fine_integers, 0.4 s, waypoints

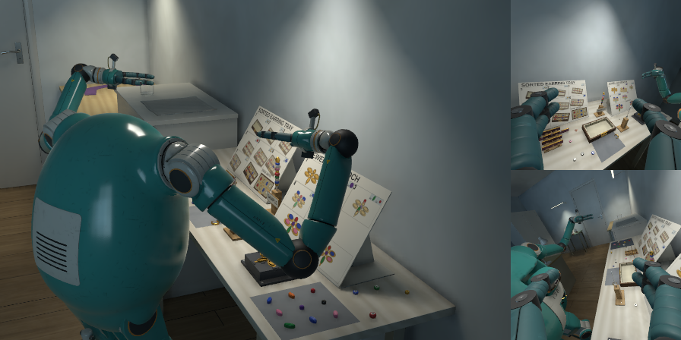R 335 -266 389, 23 96 -17, 92 -27 -29, 107, tips 0 -63 146, 12 61 147, -12 61 147. L 471 410 436, 47 -88 -8, -88 -47 11, 107, tips 0 63 146, 12 -62 147, -12 -62 147. Base. Camera -928 -1116 846, 76 56 -34, 60 -80 2
33544,-26586,38947,-16262,-9305,-10847,10724,0,-6297,14590,1151,6136,14707,-1151,6136,14707,47080,41011,43582,16524,-8782,14351,10746,0,6295,14585,1151,-6160,14691,-1151,-6160,14691,0,0,0

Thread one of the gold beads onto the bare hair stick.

34049,-33598,34495,-19128,-9827,-9513,7986,0,-5203,14576,1151,4315,14529,-1152,4315,14529,47076,41006,43580,16527,-8783,14350,8053,0,5236,14603,1151,-4352,14544,-1151,-4352,14544,-13,6,-2
